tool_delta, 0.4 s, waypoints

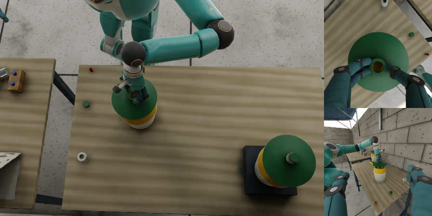R -530 932 699, 81 7 -57, -57 -3 -82, 126, tips 0 -75 146, 12 74 147, -12 74 147. L -146 1076 410, -12 98 -15, -68 3 73, 28, tips 0 24 144, 12 -22 146, -12 -22 145. Base. Camera 1318, -4 95 32, 100 4 0

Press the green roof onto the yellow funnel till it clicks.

R500500501500500500500 L496501520500499500485t500481493i500515495m500513496 B500500500
